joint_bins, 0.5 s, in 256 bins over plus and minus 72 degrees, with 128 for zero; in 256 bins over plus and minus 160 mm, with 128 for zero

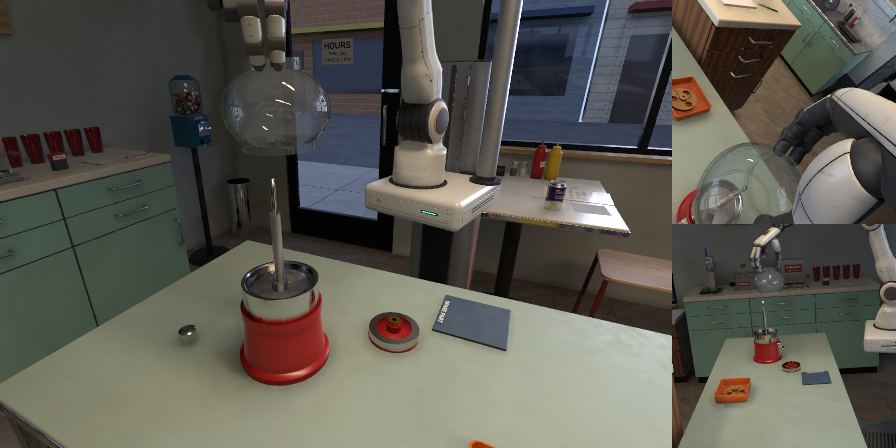R joints 3 10 77 5 79 -71, 657 80 478, 0 0 -100, 76 65 0, 72, tips 21 17 176, 34 110 178, 9 110 177, -14 60 79, -31 60 72. Torso joints 589. Base. Camera 1019 505 450, -70 -61 -38, -65 76 -1

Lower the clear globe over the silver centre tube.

124 136 132 134 113 132 106 129 128 128 128 128 128 128 128 128 128 128 128 128 128 128 128 128 128 128
